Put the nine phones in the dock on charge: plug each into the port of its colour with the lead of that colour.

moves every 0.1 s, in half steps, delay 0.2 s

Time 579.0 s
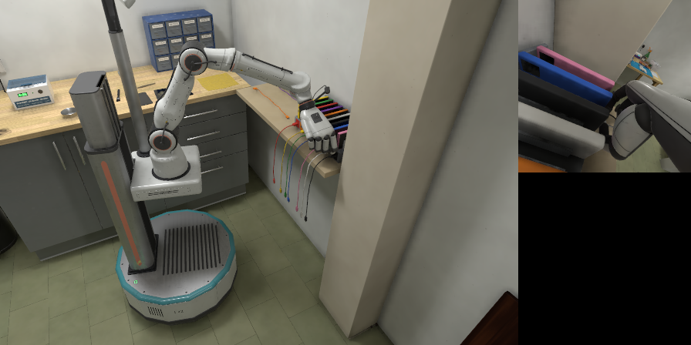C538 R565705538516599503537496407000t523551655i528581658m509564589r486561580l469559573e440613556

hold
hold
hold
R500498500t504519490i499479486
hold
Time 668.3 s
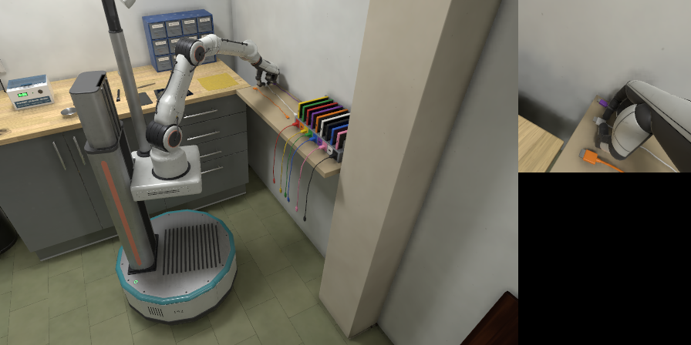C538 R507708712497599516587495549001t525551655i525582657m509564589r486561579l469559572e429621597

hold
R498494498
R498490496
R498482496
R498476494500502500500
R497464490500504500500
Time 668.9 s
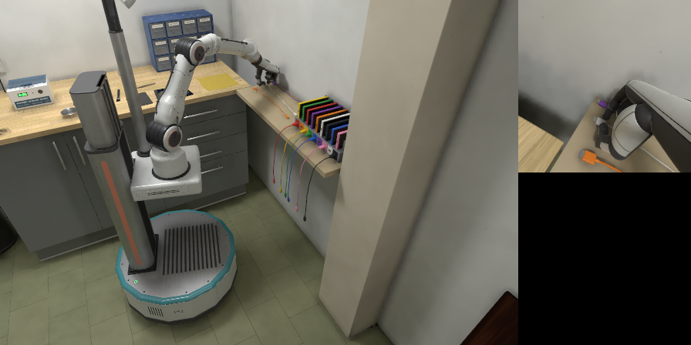C538 R507707712497599516587495549001t525551655i525582657m509564589r486561579l469559572e429621597

R497452486500506500500
R498438480500508500500
R498428478500510500500
R498416472498512500500
R497402468498514500500
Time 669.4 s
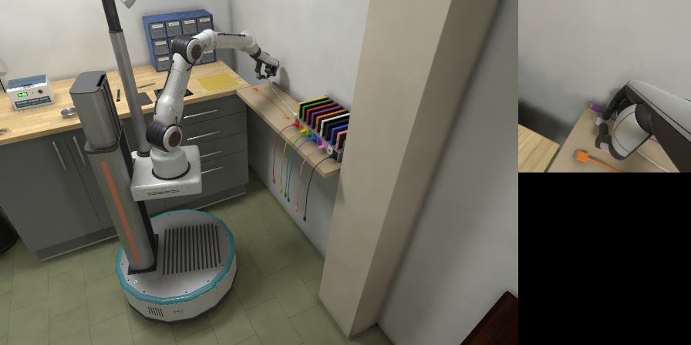C538 R507695709498599516589494545001t525551655i525582657m509564589r486561579l469559572e426618593

R499390464498516500500
R499382460498518500500
R499378458498520500500
R498372454498522500500
R500374452498522500500
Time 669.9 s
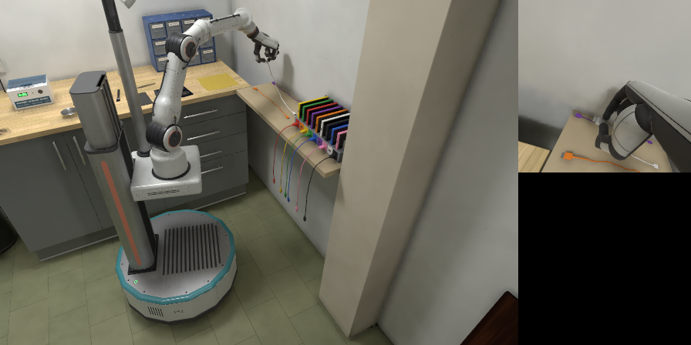C538 R507667700501599517595494530001t525551655i525582657m509564589r486561579l469559572e422614588

R500376450498522500500
R502384446498524500500
R501396440496524500500
R500412430496524500500
R500422422498524500500
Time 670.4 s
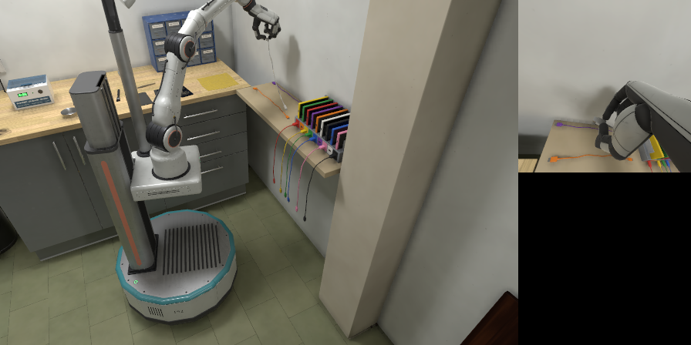C538 R508635687505599517599494509001t525551655i525582657m509564589r486561579l469559572e422614587

R501432412498526500500
R502444405498526500500
R502458398496528500500
R501470390496528502500
R502482381498530502500
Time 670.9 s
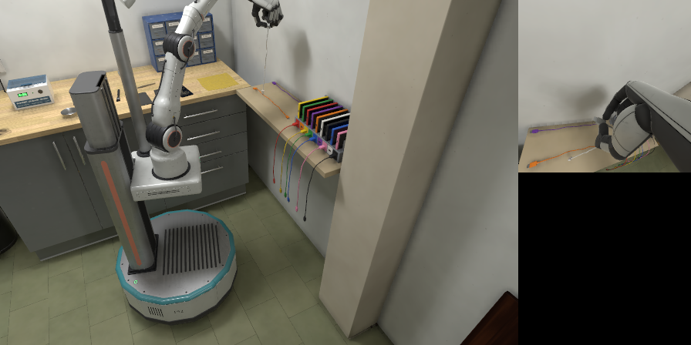C538 R509616665509598515599494485001t525551655i525582657m509564589r486561579l469559572e421612584

R504492377498530500500
R502496371496530500500t500509496i502491496
R501498369496530500500
R503500369496530500500
R504502373496530502500
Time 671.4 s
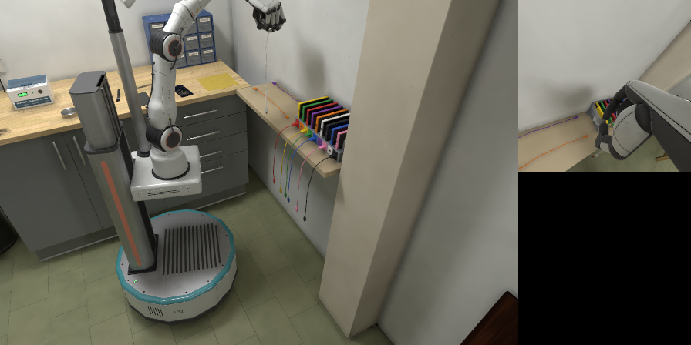C538 R511613633512598513591494459001t524551655i526582657m509564589r486561579l469559572e413606569

R506506373496530502500
R508512377498530500500
R512520381498526500500
R517528386496524502500
R521538394496522502500
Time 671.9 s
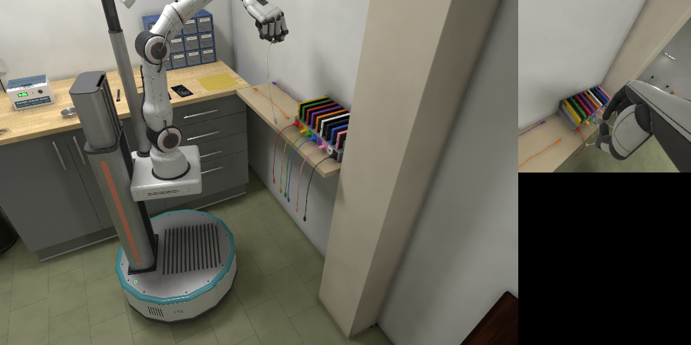C538 R513615600515598510577495437001t524551655i526582657m509564589r486561579l469559572e404604556

R526548400498522500500
R528558403498518500500
R533566407498516500500
R537574413500514500500
R540582419500512498500
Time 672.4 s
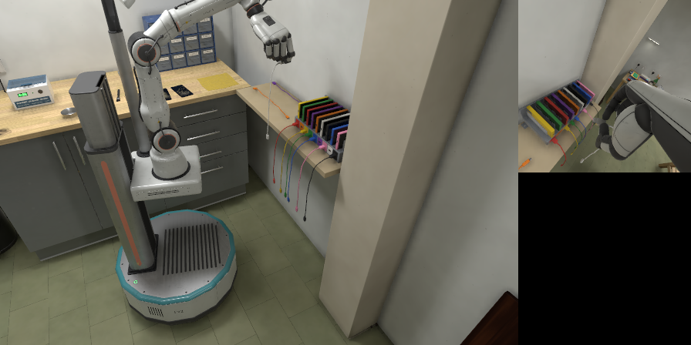C538 R520627573515599508565496424001t524551655i526582657m509564589r486561579l469559572e398603552

R544590422500512498500
R544594424500510500500
R544596424500510500500
R542594426500510498500
R543592434500508498500
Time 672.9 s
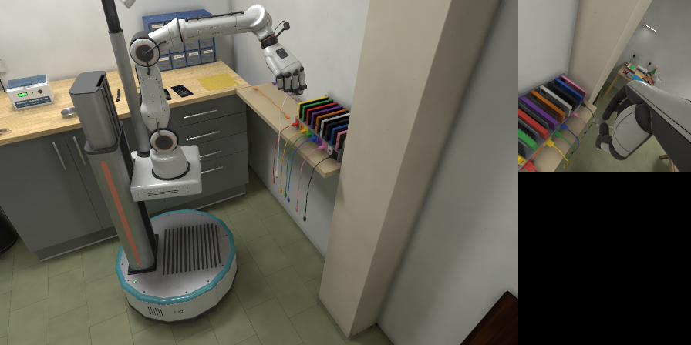C538 R531650553514599508557499418001t524551655i526582657m509564589r486561579l469559572e399603552

R541586442500508498500
R542586448500508498500
R541584457500506498500
R537580467500506498500
R536576475
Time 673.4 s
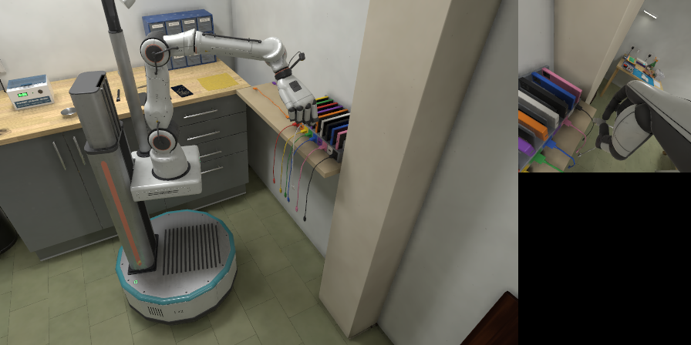C538 R543674537515598509551500414001t524551655i526582657m509564589r486561579l469559572e409604553

R535572483
R531564491500502498500
R526554498
R522546504
R519538507
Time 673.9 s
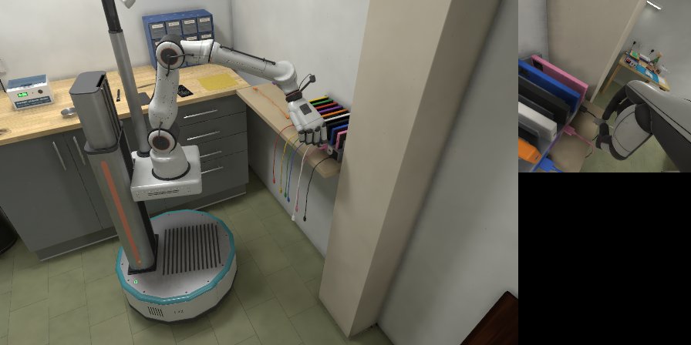C538 R553693533515598509549500413001t523551655i526582657m509564589r486561579l469559572e421606552

R517532507
R512524505
R508518503
R504512504
R502506502
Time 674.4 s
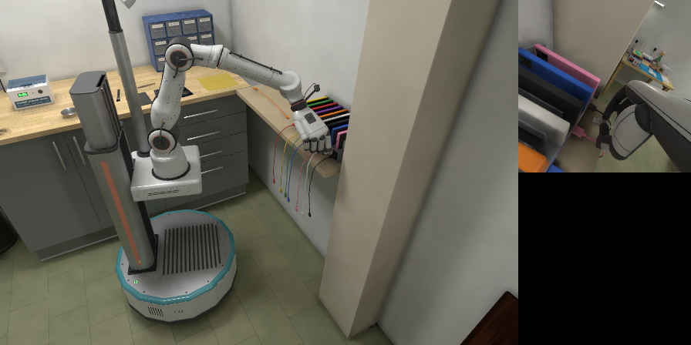C538 R558702534516598509549500413001t523551655i526582657m509564589r486561579l469559572e429608553

R500502500t502509496i501491495
hold
R498498500500502500500
hold
hold
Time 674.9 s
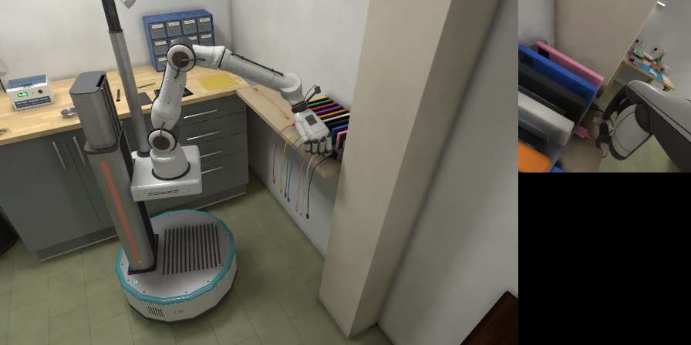C538 R559703535516598509549500413001t524551655i525582657m509564589r486561579l469559572e430609553

hold
hold
hold
R498498500
hold
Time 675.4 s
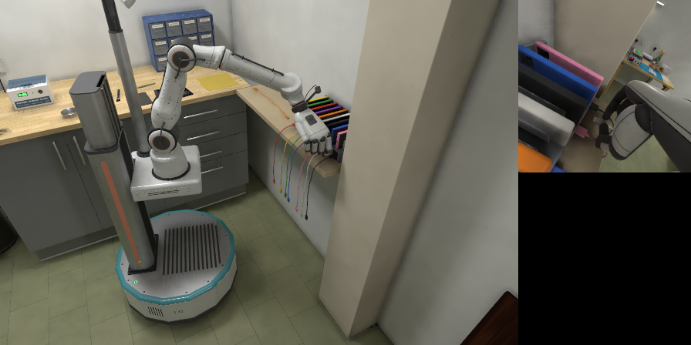C538 R559703535516598509548500412001t524551655i525582657m509564589r486561579l469559572e431609553

hold
R498498500
hold
hold
hold
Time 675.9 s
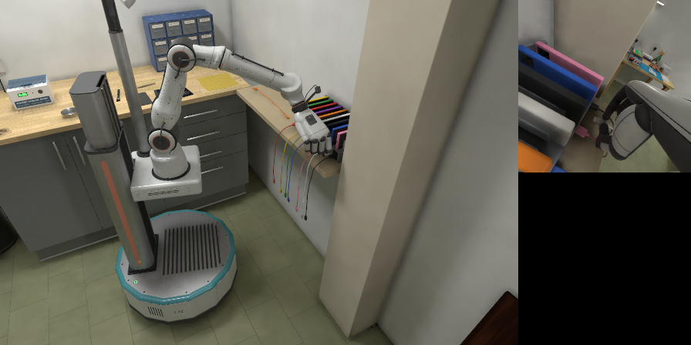C538 R559703535516598509548500412001t524551655i525582657m509564589r486561579l469559572e431609553

hold
hold
hold
hold
hold
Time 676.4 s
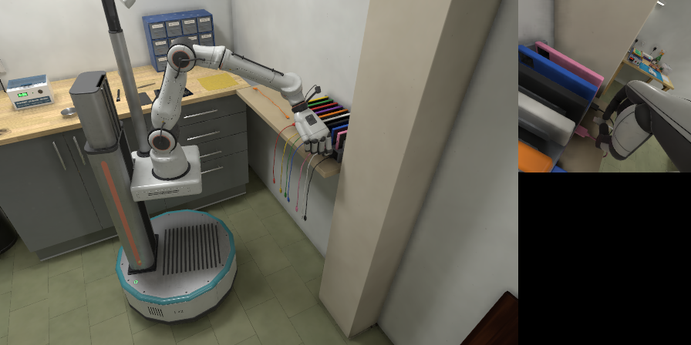C538 R559703535516598509548500412001t524551655i525582657m509564589r486561579l469559572e431609553

hold
R504500502498496500500
R510504503494492502500
R515508507492490505500
R517508507492490505500
R514504505494494502500
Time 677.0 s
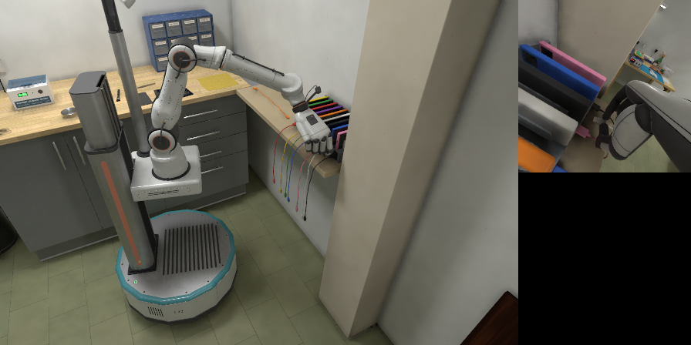C538 R560704536515599507551499414001t524551655i525582657m509564589r486561579l469559572e432610553

R508500503
R506498503500498500500
hold
R500498500
hold
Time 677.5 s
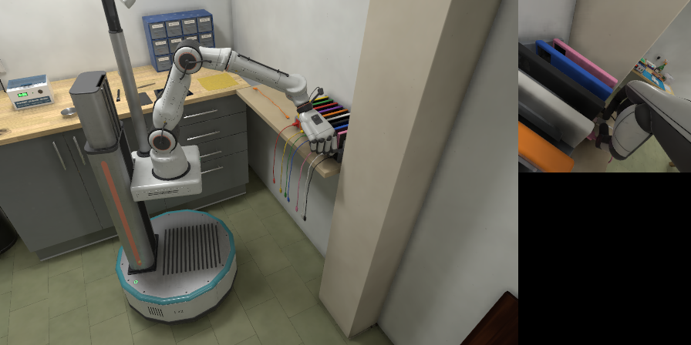C538 R564705537512599504555496417001t524551655i525582657m509564589r486561579l469559572e436611554

R498498500
hold
hold
hold
hold
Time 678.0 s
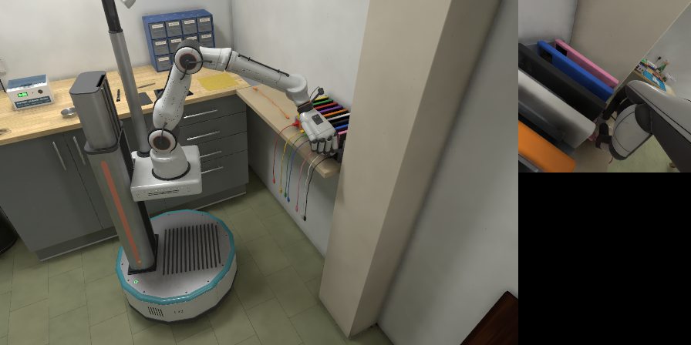C538 R564705537512599504555497417001t524551655i525582657m509564589r486561579l469559572e436611554

hold
R498496500
hold
R500494500
R500496502
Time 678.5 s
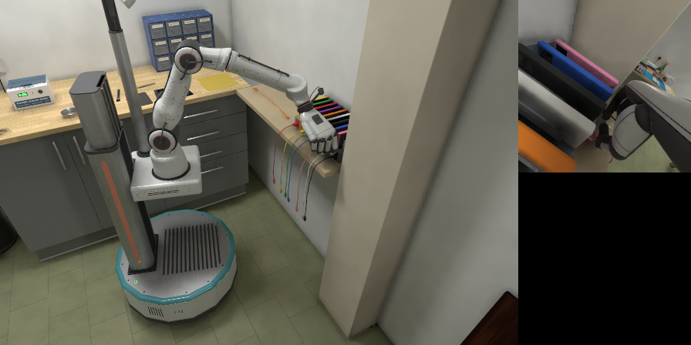C538 R564705537512599504555497417001t524551655i525582657m509564589r486561579l469559572e436611554

R500496502
R500498502
R502498500
hold
R500498500
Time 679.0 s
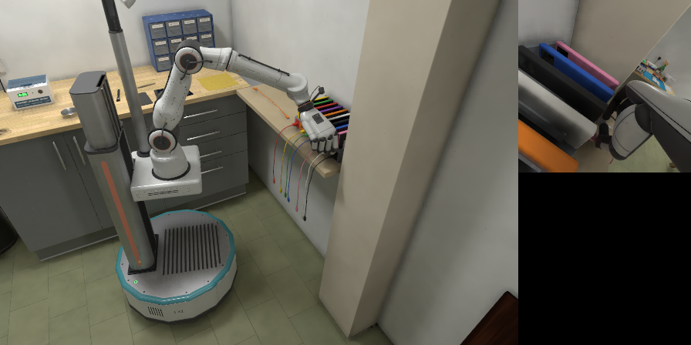C538 R565705538512599504555497417001t524551655i525582657m509564589r486561579l469559572e436612554

hold
hold
hold
R498498500500502500500
R498498502500506500500
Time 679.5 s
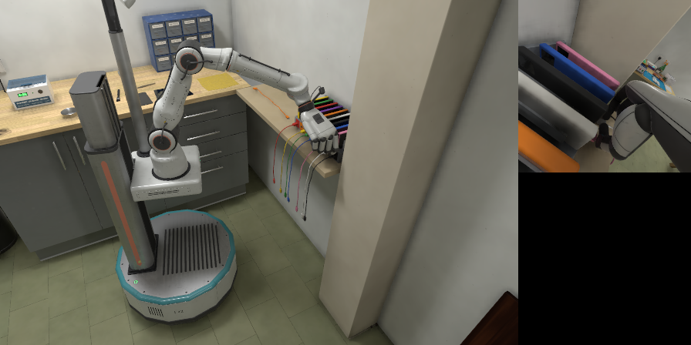C538 R565705538512599504555497417001t524551655i525582657m509564589r486561579l469559572e437612554

R498498502500508500500
R498498502500510500500
R498498502500510500500
R498498504500510500500t503509495i502492495
R500498504500508500500
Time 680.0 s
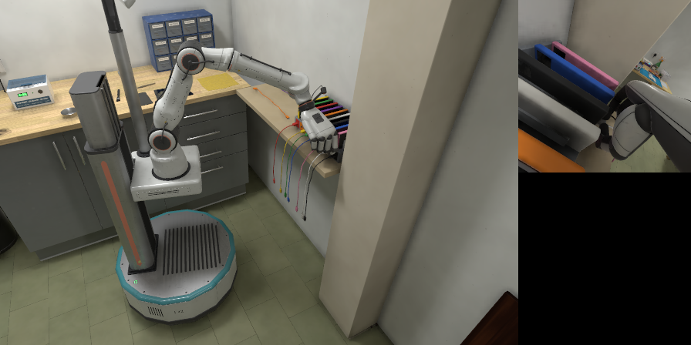C538 R565705538512599503550497413001t523551655i525582657m509564589r486561579l469559572e438612555

R500498502500506500500
R500498502500504500500
hold
hold
hold
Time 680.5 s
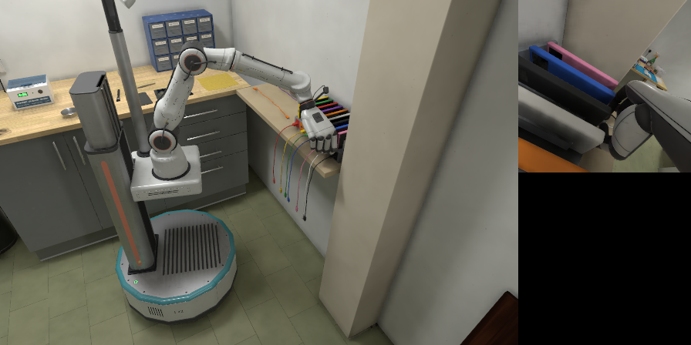C538 R565705538512599502545497411001t524551655i526582657m509564589r486561579l469559572e439613555

hold
hold
hold
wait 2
R500498498500496500500
R500498498500494500500
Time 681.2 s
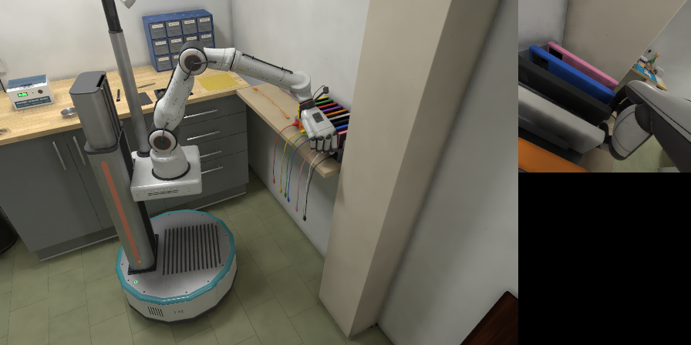C538 R565705538512599502545497411001t524551655i526582657m509564589r486561579l469559572e439613555

R500498496500492500500
R500498494500488498500
R500498494500490498500
R498496496500492500500
hold
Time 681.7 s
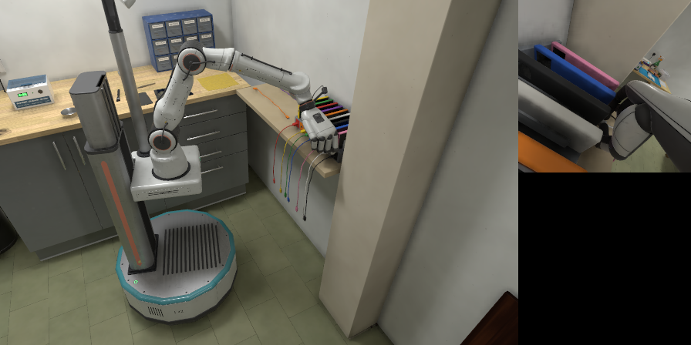C538 R565705538512599503551496414001t524551655i526582657m509564589r486561579l469559572e438612555

R498498498
hold
hold
hold
hold
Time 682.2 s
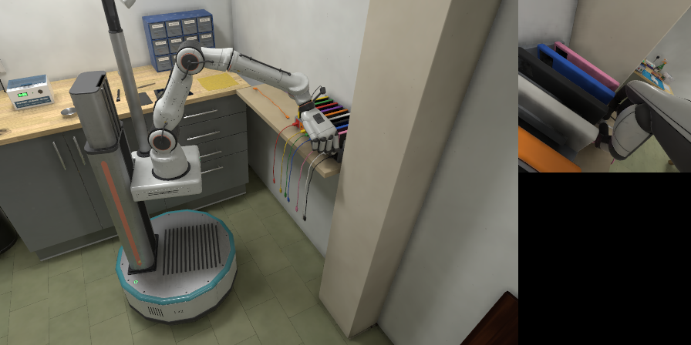C538 R565705537512599503554497416001t525551655i526582657m509564589r486561579l469559572e437612554

R500500500
hold
hold
R500498500
R500498502
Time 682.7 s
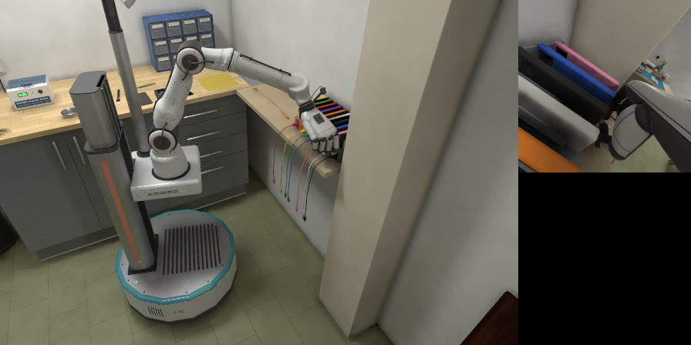C538 R565705537512599503554497416001t525551655i526582657m509564589r486561579l469559572e438612554

hold
hold
R500498500
hold
hold
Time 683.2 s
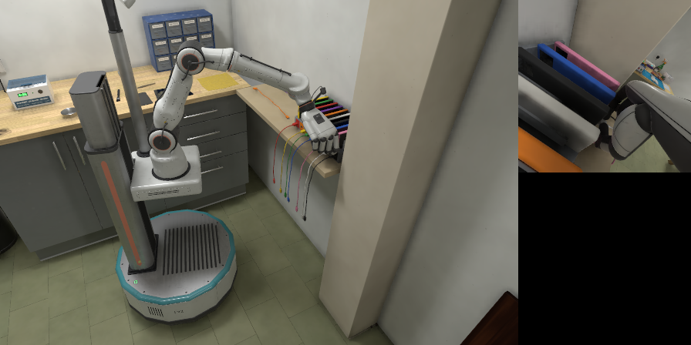C538 R565705537512599503553497416001t525551655i526582657m509564589r486561579l469559572e438612554

hold
R498498500
R498498500500504500500
R498498500500508500500
R498498500500510500500
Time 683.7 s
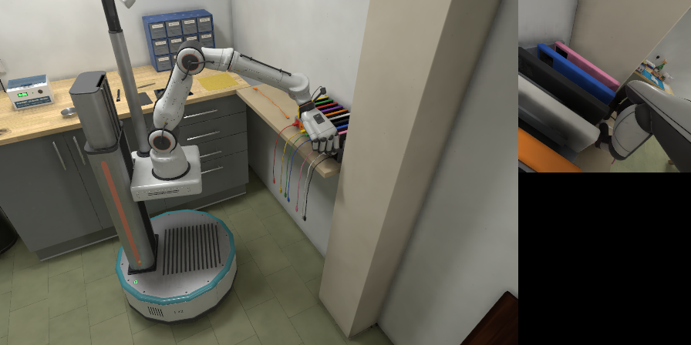C538 R565705537512599503554497416001t525551655i526582657m509564589r486561579l469559572e438612554

R498496500500510500500
R498498500500510500500
R498498500500508500500
hold
hold
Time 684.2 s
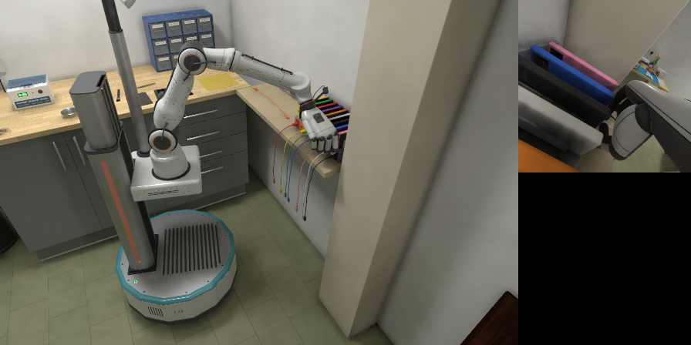C538 R565705538512599503546497411001t524551655i526582657m509564589r486561579l469559572e439613555

hold
R498500500500502500500
R498500500500506500500
R500498500500508500500
R500498502500508500500
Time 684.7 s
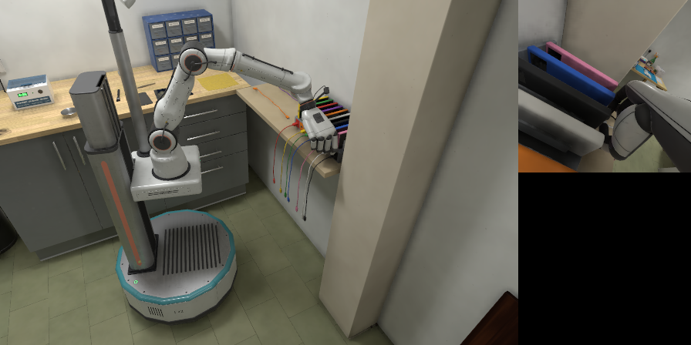C538 R565705538512599502544497410001t524551655i526582657m509564589r486561579l469559572e440613555

R498498502500506500500
R500498502500504500500
R500498500
hold
hold
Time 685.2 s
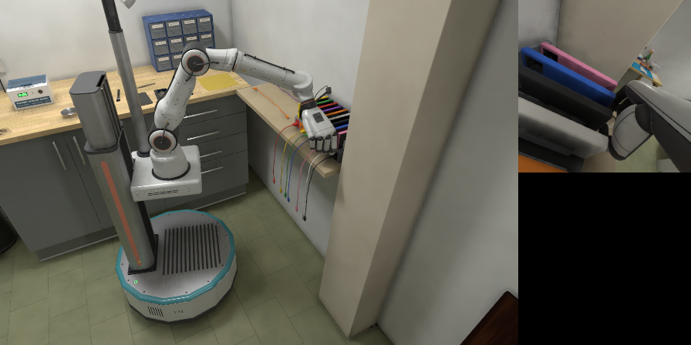C538 R565705538512599502539497408001t524551655i526582657m509564589r486561579l469559572e442614556

hold
R498498500498500498500
R498498502494498497500
R498498502490494495500
R498498502490494495500
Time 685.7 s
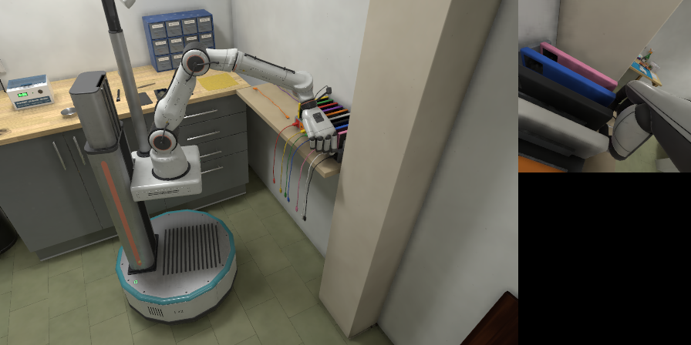C538 R565705538513599501538496408001t524551655i526582657m509564589r486561579l469559572e441614556

R498498502492496495500
R498500502492496497500
hold
hold
hold
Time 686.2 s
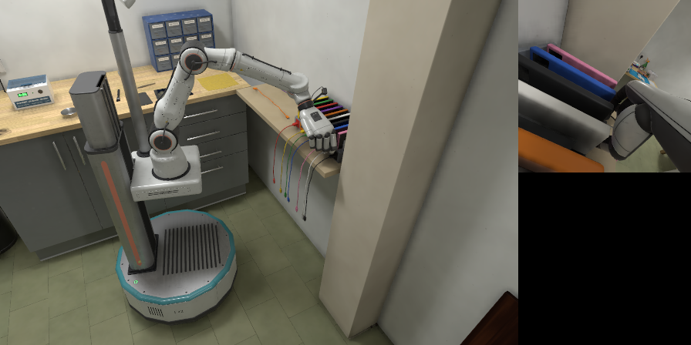C538 R565705538517598494542487410001t525551655i526582657m509564589r486561579l469559572e439613557

hold
R498500500502498500500
R498500500504498502500
R498500500506496503500
R498498502506496503500
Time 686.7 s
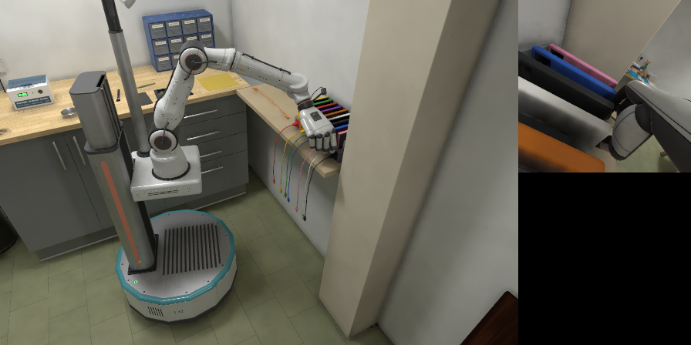C538 R565705538517598494543487411001t525551655i526582657m509564589r486561579l469559572e439613557

R498498502506496502500
R498498500504498502500
R498498500502498502500
hold
hold
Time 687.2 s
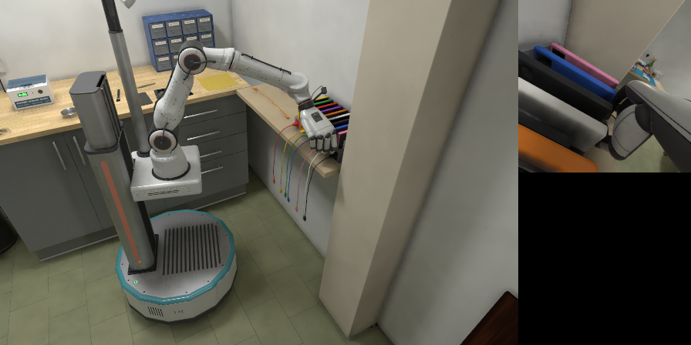C538 R565705539515599499546492411001t525551655i526582657m509564589r486561579l469559572e439613556

hold
hold
hold
hold
hold
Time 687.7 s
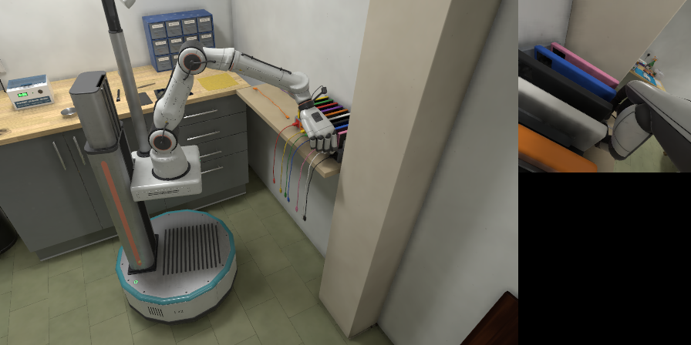C538 R565705539514599499546493411001t525551655i526582657m509564589r486561579l469559572e439613556

R498498498
R496498496
R494496495502496500500
R494496495504492502500
R491496493504490502500
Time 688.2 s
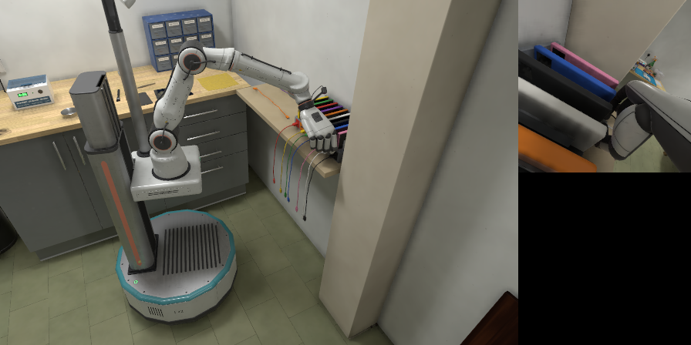C538 R565705539514599499546493412001t525551655i526582657m509564589r486561579l469559572e438613556

R494498495504490502500
R496498494504492502500
R498498496502492502500
hold
hold
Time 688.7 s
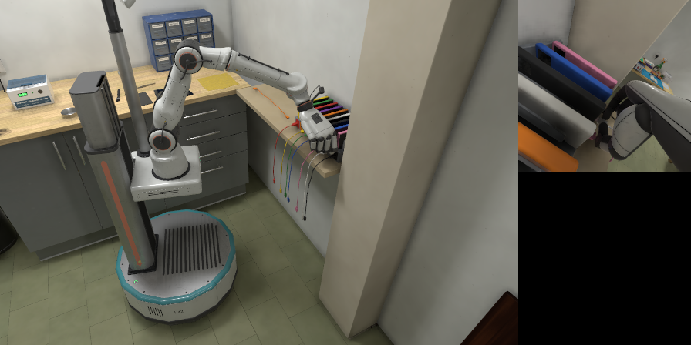C538 R564705537512599504553497415001t525551655i526582657m509564589r486561579l469559572e436611554

hold
hold
hold
hold
hold
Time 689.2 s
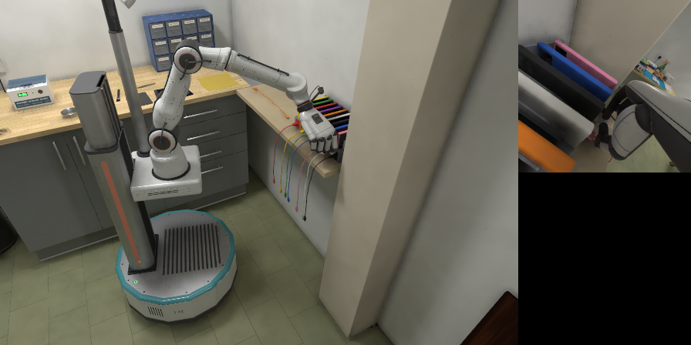C538 R564705537512599504555497417001t525551655i526582657m509564589r486561579l469559572e436611554

hold
hold
R498498500500500498500
R500498500498498498500
R502498502496496498500
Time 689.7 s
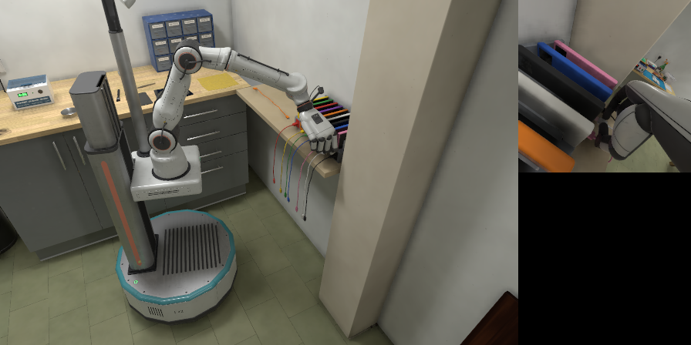C538 R564705537512599504555497417001t525551655i526582657m509564589r486561579l469559572e436611554

R502498504494496497500
R502498504
hold
R502498500
R502498500
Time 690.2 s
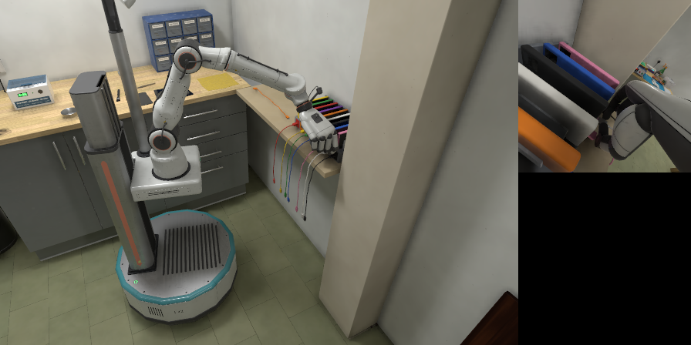C538 R564705538514599501557493418001t525551655i526582657m509564589r486561579l469559572e435611554

hold
R500498500
hold
hold
hold
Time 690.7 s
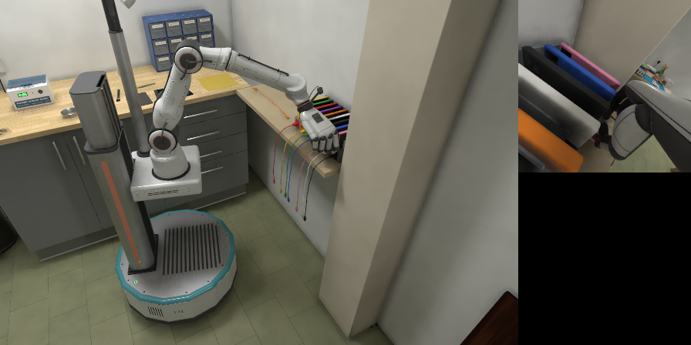C538 R565705538514599501557493418001t525551655i526582657m509564589r486561579l469559572e436611554

R498498500
R496498498
hold
R496500498
hold
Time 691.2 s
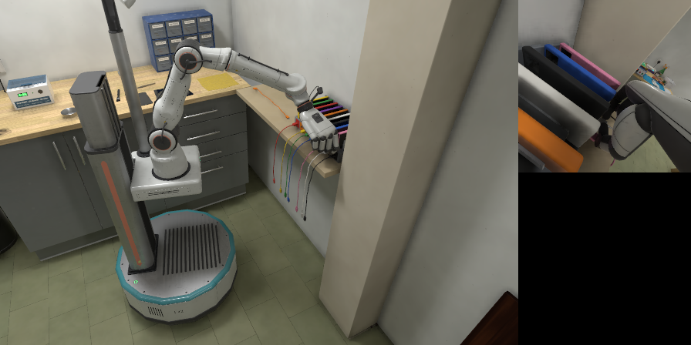C538 R565705538514599501557493418001t525551655i526582657m509564589r486561579l469559572e436611554

R500500500
hold
R500498500
hold
hold
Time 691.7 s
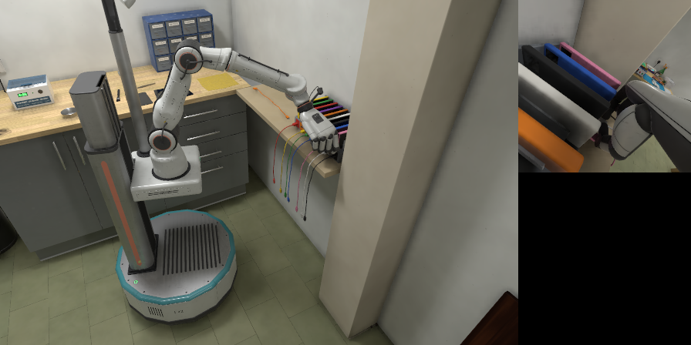C538 R565705538514599501557493418001t525551655i526582657m509564589r486561579l469559572e436611554

hold
hold
R496498500
R494498498
hold
